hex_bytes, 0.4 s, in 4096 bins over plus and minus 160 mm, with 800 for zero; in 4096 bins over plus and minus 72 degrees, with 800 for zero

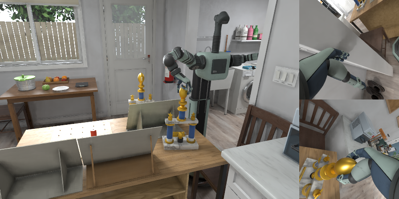R 207 352 1099, 0 100 1, 90 1 -44, 48, tips 12 6 104, 20 67 105, 5 66 105, -8 34 55. L 1000 459 1679, 1 100 0, 37 0 93, 81, tips 13 10 103, 18 -89 104, 3 -90 105, -11 -90 102. Base. Camera 1507, 0 34 94, 100 -1 0

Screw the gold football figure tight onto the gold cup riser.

7ED802816806802C84A398148EC7CD7F97727EC7F27717E28008017DE8087FD7FC800800800000800800800800800800800800800800800800800800800
